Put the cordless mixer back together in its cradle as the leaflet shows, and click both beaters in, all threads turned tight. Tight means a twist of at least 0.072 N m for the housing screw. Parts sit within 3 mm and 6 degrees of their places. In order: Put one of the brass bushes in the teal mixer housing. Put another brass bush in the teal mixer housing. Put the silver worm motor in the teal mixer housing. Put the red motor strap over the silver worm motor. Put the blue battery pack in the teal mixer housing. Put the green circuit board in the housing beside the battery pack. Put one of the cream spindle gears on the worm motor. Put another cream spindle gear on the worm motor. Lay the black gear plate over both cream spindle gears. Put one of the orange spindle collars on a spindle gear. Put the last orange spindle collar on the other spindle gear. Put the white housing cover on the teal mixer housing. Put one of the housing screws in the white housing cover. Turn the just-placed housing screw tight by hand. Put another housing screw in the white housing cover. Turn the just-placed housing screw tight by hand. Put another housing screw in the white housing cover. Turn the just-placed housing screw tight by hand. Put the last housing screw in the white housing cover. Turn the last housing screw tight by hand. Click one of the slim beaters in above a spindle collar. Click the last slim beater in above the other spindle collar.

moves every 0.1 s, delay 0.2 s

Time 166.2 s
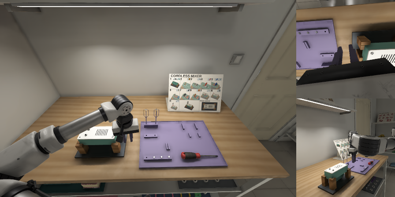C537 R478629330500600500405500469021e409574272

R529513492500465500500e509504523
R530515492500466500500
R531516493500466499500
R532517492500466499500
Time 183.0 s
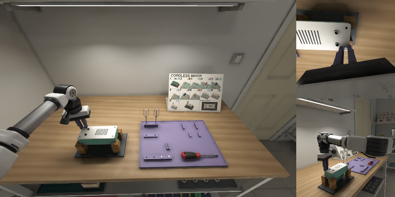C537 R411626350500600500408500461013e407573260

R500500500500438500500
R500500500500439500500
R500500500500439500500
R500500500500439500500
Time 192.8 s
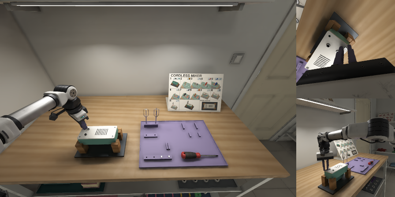C537 R411627350500600500413500549014e410556260

hold
R500499500500500500487
hold
hold
hold
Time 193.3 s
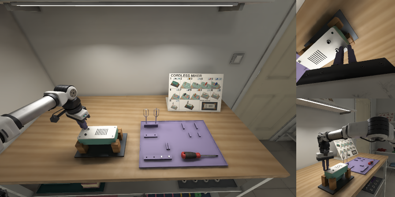C537 R411626350500600500408500538013e410554261

hold
hold
R500500500500504500500
R500500500500525500500
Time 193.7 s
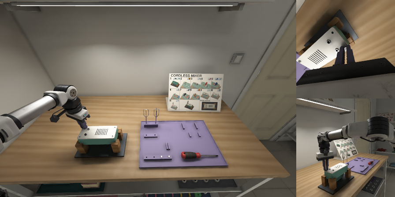C537 R411626350500600500408500538008e410555261

R500500500500548500500
R500500500500559500500e496514500
R500500500500561500500
R500500500500561500500
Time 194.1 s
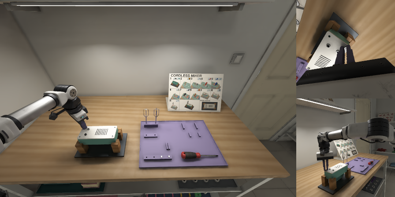C537 R411626350500600500426500568008e410556260

R500500500500561500500
R500500500500561500500
R500500500500561500500
R500500500500562500500
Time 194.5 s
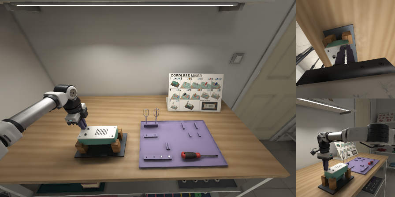C537 R411626350500600500518500598008e408562260

R500500500500562500500
R500500500500561500500
R500500500500561500500
R500500500500561500500
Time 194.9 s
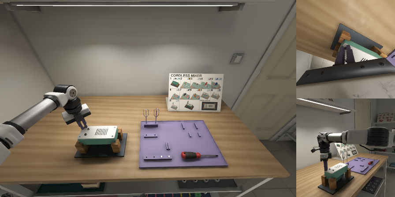C537 R411626350500600500582500557008e408565260

R500500500500562500500
R500500500500562500500
R500500500500561500500
R500500500500561500500
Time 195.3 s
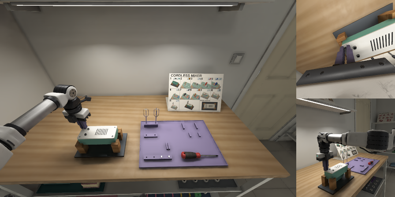C537 R411626350500600500592500461008e407568260

R500500500500561500500
R500500500500562500500
R500500500500562500500
R500500500500561500500e499510500
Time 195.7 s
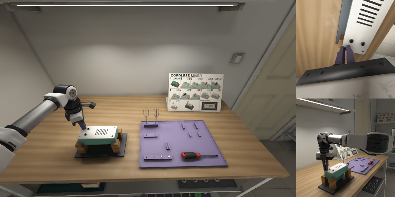C537 R411626350500600500538500407008e407570260

R500500500500561500500
R500500500500561500500
R500500500500561500500
R500500500500562500500
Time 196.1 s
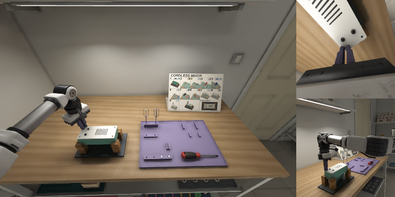C537 R411626350500600500451500413008e407573260

R500500500500558500500
R500500500500536500500
R500500500500514500500
hold
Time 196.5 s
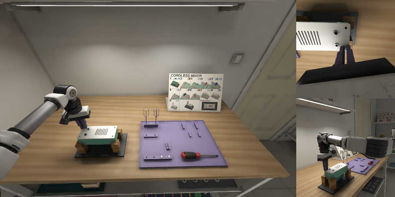C537 R411626350500600500402500482008e407574260

hold
R500500500500499500510
R500500500500500500506
R500500500500500500500
hold
